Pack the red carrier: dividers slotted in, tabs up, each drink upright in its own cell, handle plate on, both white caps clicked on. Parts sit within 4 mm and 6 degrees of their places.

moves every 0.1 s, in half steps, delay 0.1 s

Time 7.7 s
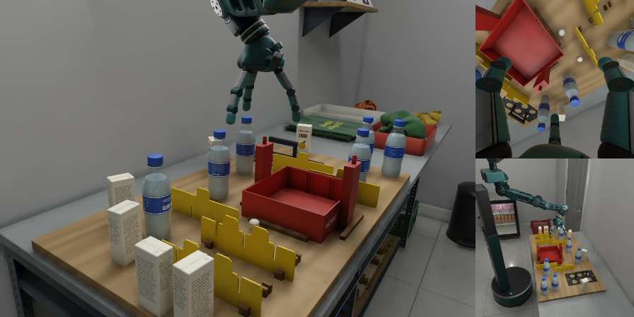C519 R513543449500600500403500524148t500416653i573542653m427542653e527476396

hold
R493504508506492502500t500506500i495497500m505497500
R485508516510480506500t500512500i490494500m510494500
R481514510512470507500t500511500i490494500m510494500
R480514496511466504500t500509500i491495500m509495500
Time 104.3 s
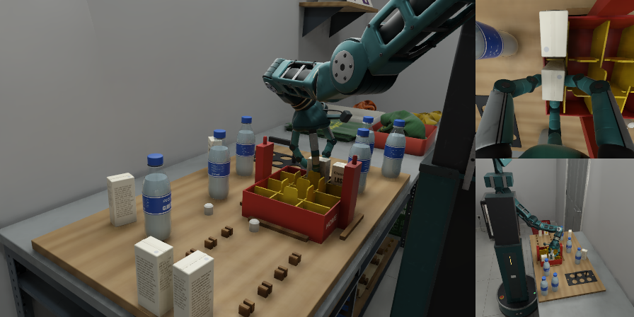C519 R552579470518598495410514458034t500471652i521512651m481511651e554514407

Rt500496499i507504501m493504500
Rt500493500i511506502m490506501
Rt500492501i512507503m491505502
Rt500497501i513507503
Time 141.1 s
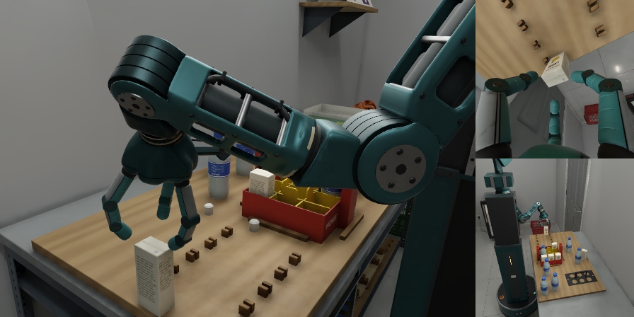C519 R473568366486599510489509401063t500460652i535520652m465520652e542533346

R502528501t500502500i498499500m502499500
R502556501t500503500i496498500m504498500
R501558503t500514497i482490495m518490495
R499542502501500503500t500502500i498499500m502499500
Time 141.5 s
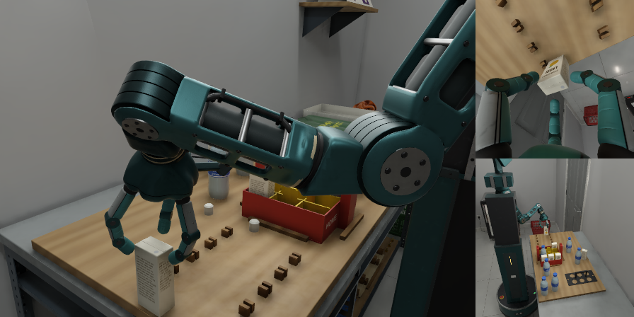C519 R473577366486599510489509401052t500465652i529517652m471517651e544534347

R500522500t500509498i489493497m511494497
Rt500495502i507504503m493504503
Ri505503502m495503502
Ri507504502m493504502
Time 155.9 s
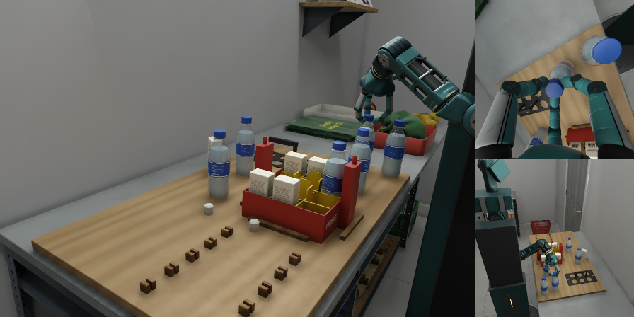C519 R602557525502595532493532406024t500480651i518511651m483510651e640541449

R451444466500480500500t500525486i468481477m531482477
R433448452500472500500t500528483i465480473m534480473
R422456446498468499500t500530481i463479470m536479470
R422462442498466499500t500529482
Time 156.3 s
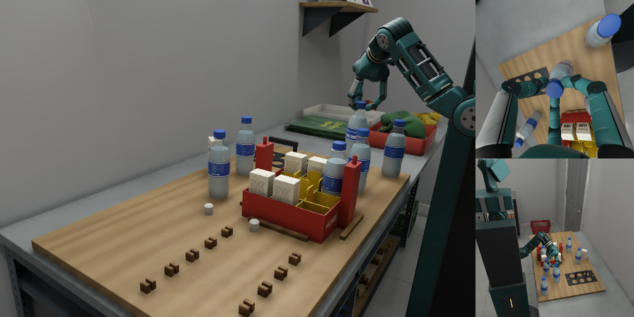C519 R591548517497595532508533406023t500480651i518510651m483510651e636541451

R423462438497464501500
R427462435497466501500
R431460430497466501500
R435460425497466501500
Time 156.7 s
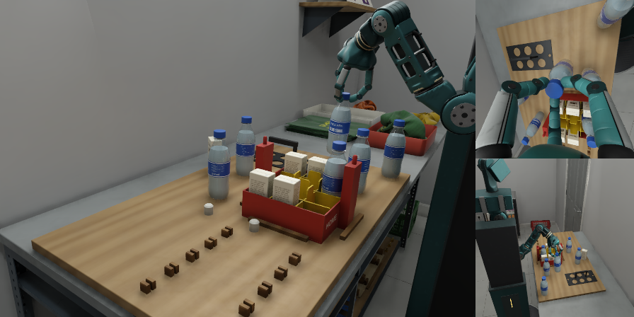C519 R572539501488595529535531412023t500481651i518510651m483510651e625539451

R437462424498466499500
R443462420498466499500
R447462415497466501500
R452466413497466501500
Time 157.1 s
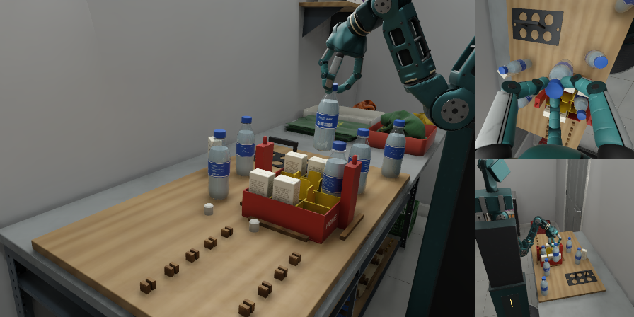C519 R559531483482595524556530423023t500481651i518510651m483510651e616536448

R455468412498466499500
R458470409498466499500
R462478410496468499500
R473514432498474499500
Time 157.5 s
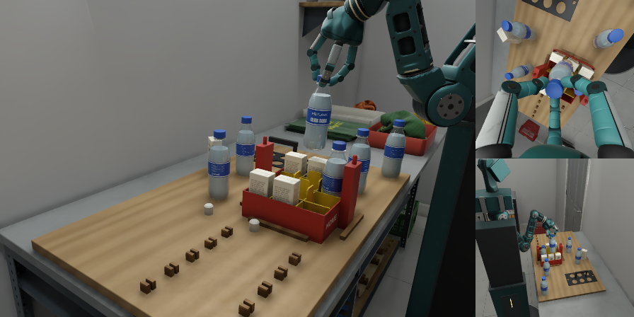C519 R550525463477596518574529439023t500481651i518510651m483510651e608533442

R483550457498484499500
R493562480497492501500
R500550496
R504528501
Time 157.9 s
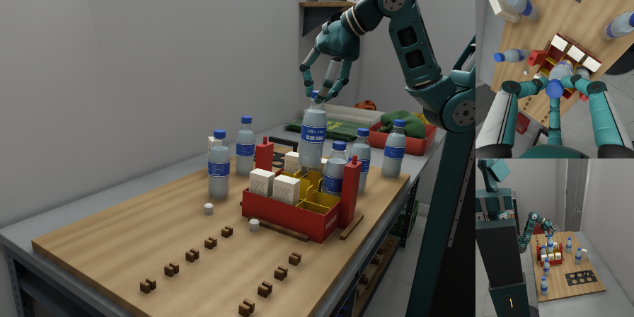C519 R547536457476596516579529445023t500481651i518510651m483510651e617537440

R502510501
hold
hold
hold
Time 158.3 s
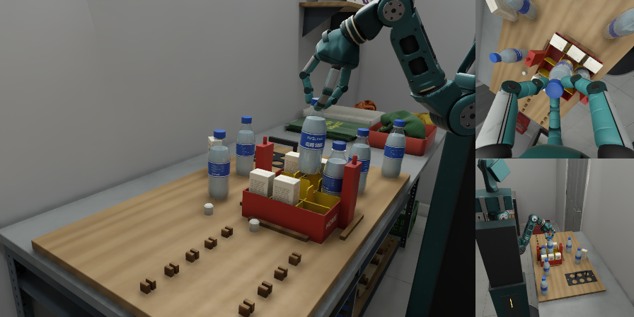C519 R547538457476596515578529445023t500481651i518510651m483510651e619537440

hold
hold
R499500502499500497500
R497504501500500494500
R497504501500500496500
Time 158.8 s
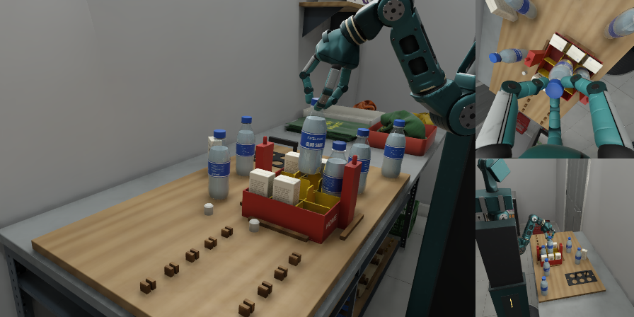C519 R547538458477596515579527445023t500481651i518510651m483510651e617537440

R498508499
R500522500
R503536499
R503538499
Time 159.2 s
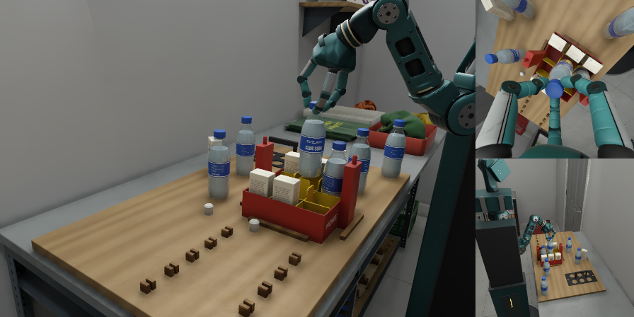C519 R547542458479597515579526445023t500481651i518510651m483510651e621538441

R501540498
R500550500
R500560500t500528483m537480470
R502554501
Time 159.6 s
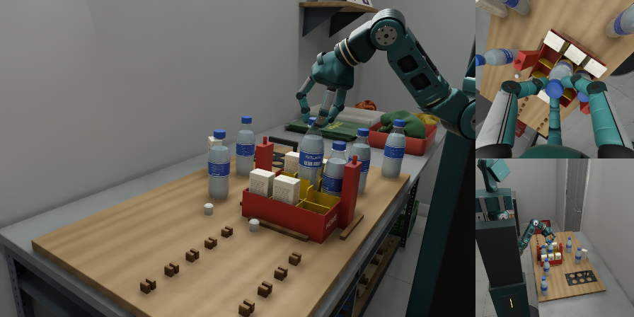C519 R547552457479597515579526445023t500481651i518510651m483510651e628540441

R502542501m537480470
R502524501m537480470
Rm537480470
Ri463480470m537480470
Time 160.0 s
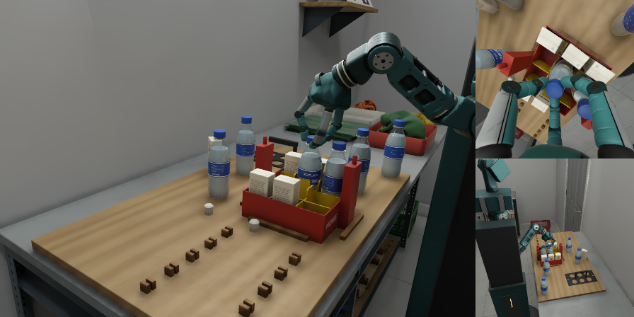C519 R547560458478596515579526445023t500481651i518510651m483510651e632541441

Ri463480470m537480470
R500500500i463480470m537480470
Ri463480470m537480470
Rt500522488i470484479m530484479
Rt500508497i489494495m511494495
Rt500499500i500500501m500500501
Rt500499500i501500500m499501500
R500502500t500499499i501501499
Rt500499499i501501499m499501499
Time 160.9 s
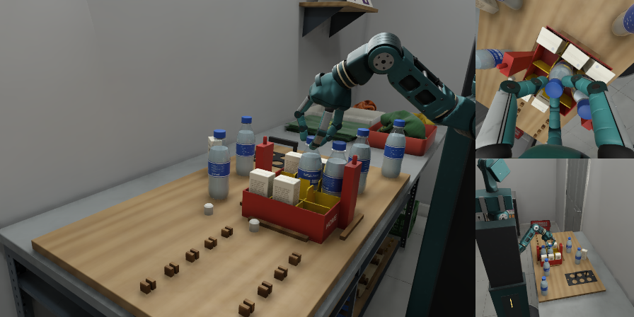C519 R547560458478596515579526445028t500478651i520511652m481511652e631541441

Rt500495500i505503500m495503500
Rt500492501i506504500m493504500
Ri505503501
Rt500497501m497502501
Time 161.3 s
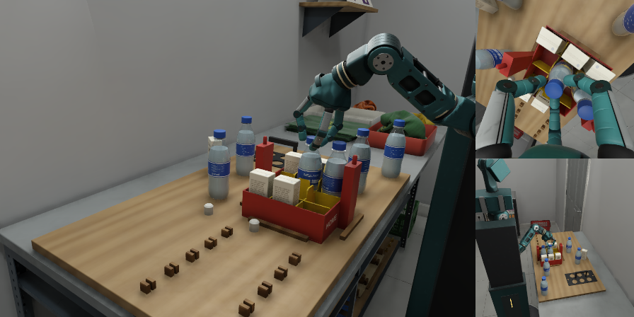C519 R547560458478596515579526445040t500472652i524514652m476514652e632541441

R501496498
R500478500
R496458505500502500500
R481452527498506499500
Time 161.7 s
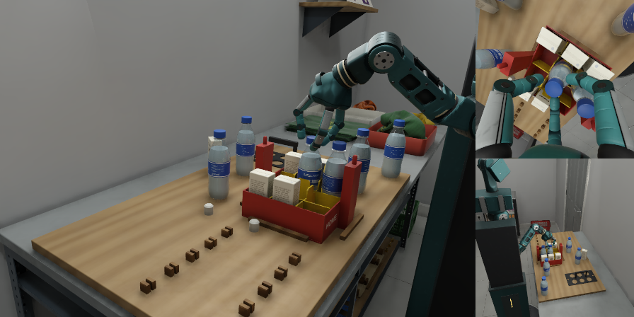C519 R547557458478596515579526445044t500470652i526515652m474515653e629540441

R463458550496510499500
R452476569494512498500t500499500
R445490580494514498500
R442496583494514498500
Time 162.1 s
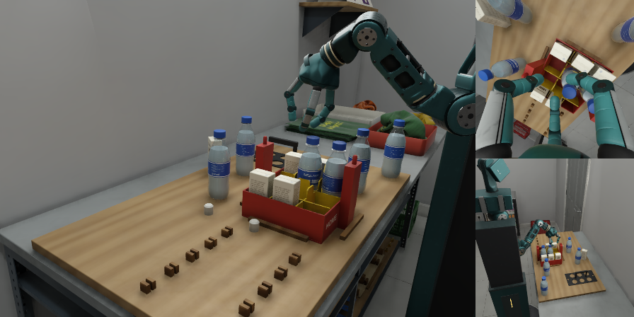C519 R539550469481597513575523438044t500470652i526515652m474515653e615536446

R442496583496512500500
R445496581496510500500
R445496581496510500500
R445496581495510502500
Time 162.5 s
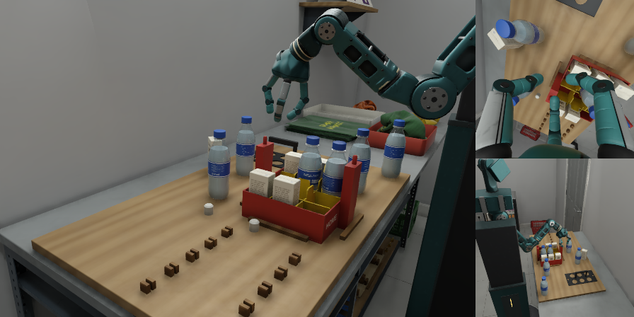C519 R526549487483598511569519431044t500469652i526515652m474515653e602528455

R443496581495510502500
R444496579496508500500
R449498575496506500500
R461506556497504503500
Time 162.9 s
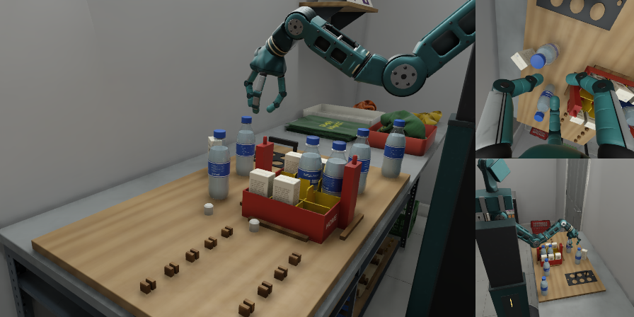C519 R514549505484599507565516425044t500469652i526515652m474515653e591516465

R475514536
R487512516499502502500
R493504506
hold
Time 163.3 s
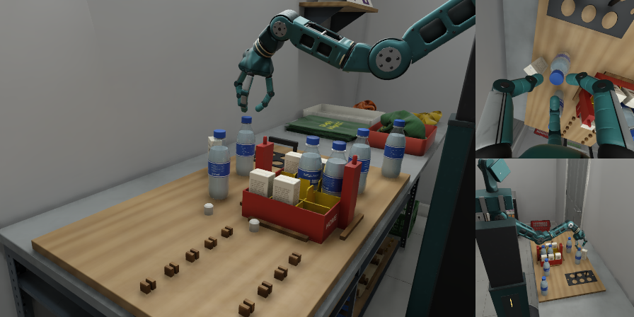C519 R509551512484599506563515424044t500469652i526515652m474515653e588512468

hold
R501524498
R499546497
R499548497
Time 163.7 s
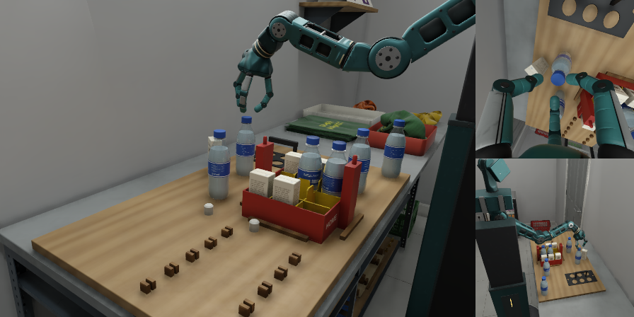C519 R509554512484598506563515424044t500469652i526515652m474515653e589513468

R498534499
R501520498
hold
R500500500
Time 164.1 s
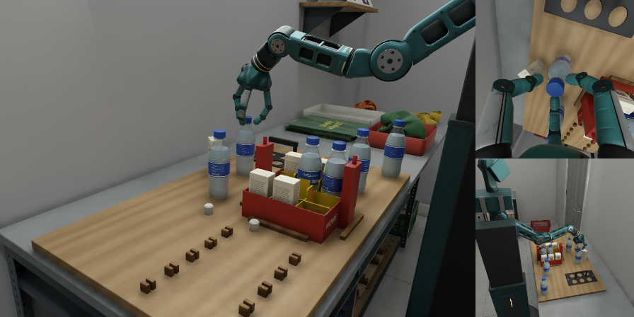C519 R509561511484598506563515424044t500469652i526515652m474515653e589514467

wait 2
Rt500502500i498499500m503498500
Rt500504500i496498500m505497500
Rt500504500i496498500
Rt500504500i496497500m505497500
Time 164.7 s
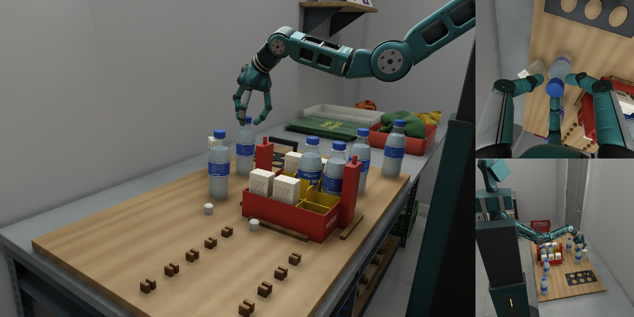C519 R509561511483598506563515424038t500472652i524514652m477513653e589514467

Rt500504500i496497500m505497500
Rt500504500i496497500m505497500
Rt500504500i496497500m505497500
Rt500504500i500500499m501500499
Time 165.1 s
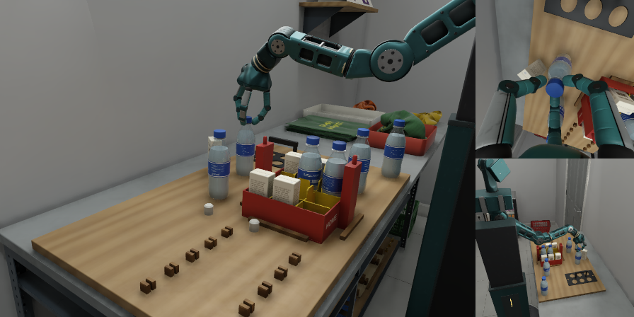C519 R509561511483598506563515424029t500477652i520512653m481511653e589514467

Rt500504500i500500499
Rt500505498i491495496m510494495
Rt500516492i475486487m526485486
Rt500522487i468482479m532482478
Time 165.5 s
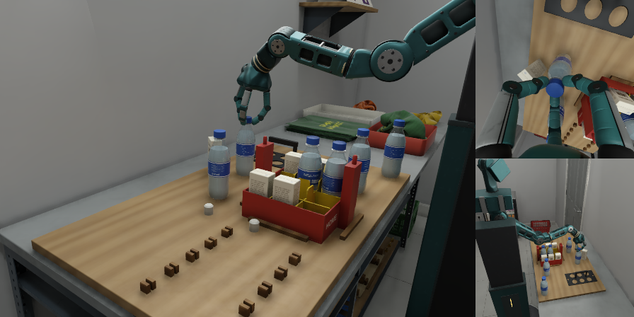C519 R509561511483598506563515424024t500480652i519511652m483510652e589514467

R500496500i470483480m531483479
R501480498t500522488i470483480m531483479
R501460496t500522488i469483480m532482478
R509442482500498500500t500524485i466481475m535480473
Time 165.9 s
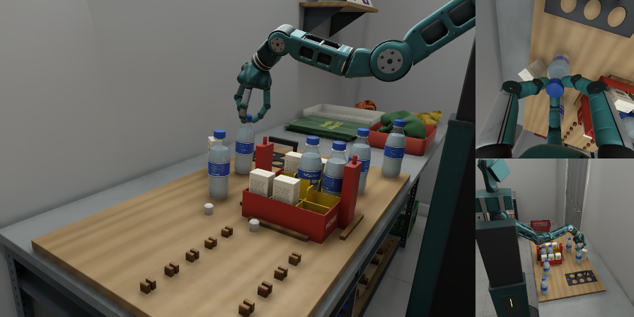C519 R509557511483598506563515424023t500481651i518511652m483510652e589514467

R520426465500494500500t500526484i464480473m537479471
R531424448501492498500t500529482i461478469m539478467
R537426437499492497500m539478467
R538428431499490497500m539478467
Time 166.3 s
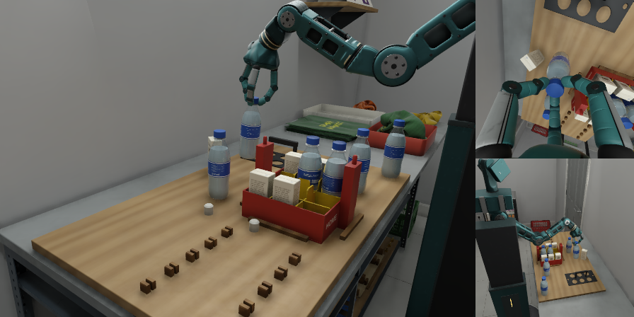C519 R515542501483598505567515427022t500481651i518510652m483510652e591517464

R538430431499490497500i461478469m539478467
R537430433499490497500
R539430434500488496500
R541436428500486496500
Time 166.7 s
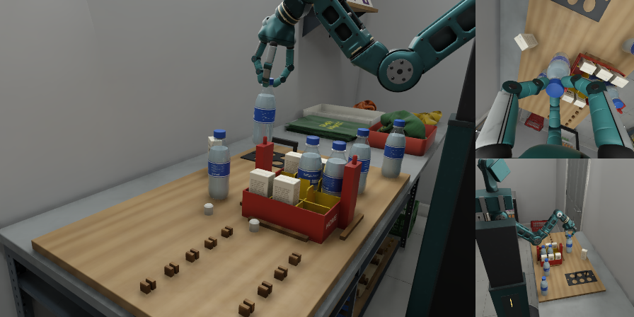C519 R523527487484599504572515433022t500481651i518510652m483510652e590518458

R543448422499486497500
R546478419497486497500
R545510423498484495500
R529550449
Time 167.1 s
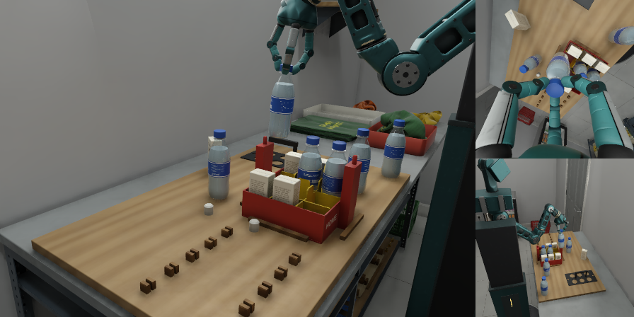C519 R532522470485599502580513441022t500481651i518510652m483510652e592521452

R513576477501496498500i461479469m540479467
R505574493500498500500i461479469m540479467
R503552499i461479469m540479467
R500528500i461479469m540479467
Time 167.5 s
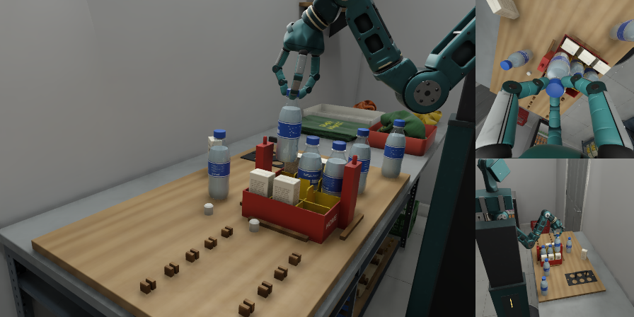C519 R534536467486599502581513443022t500481651i518510652m483510652e602529449

Ri461479469m540479467
Ri461479469m540479467
Ri461479469m540479467
R502498501i461479469m540479467
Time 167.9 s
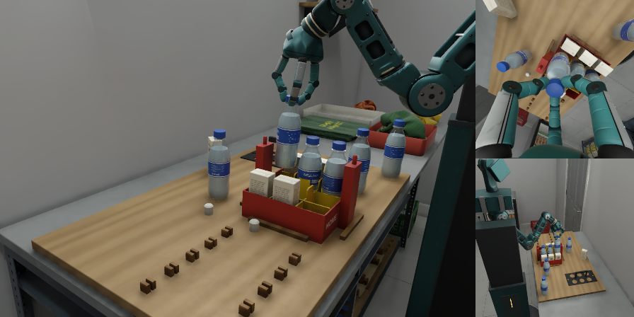C519 R534538467486599502581513443022t500481651i518510652m483510652e603529448

Ri461479469m540479467
Ri461479469m540479467
Ri461479469m540479467
Ri461479469m540479467
R501498498i461480469m540479467
Ri461480469m540479467
Ri460480469m540479467
Ri460480469m540479467
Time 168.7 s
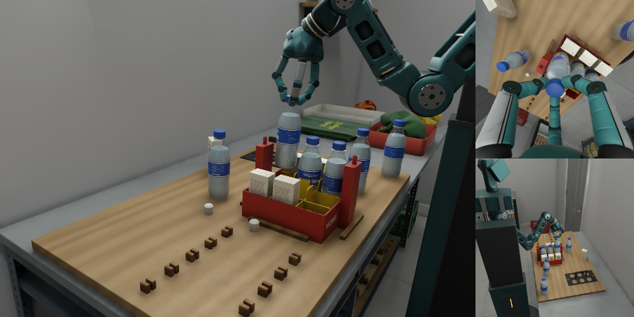C519 R534538467486599502581513443022t500481651i518510652m483510652e603529448

Ri460480469m540480467
R500498500498500499500i460480468m540480467
R498502499494500498500i460480468m540480467
R498504499495500496500i460480469m540480467
R500504500i460480469m540480467
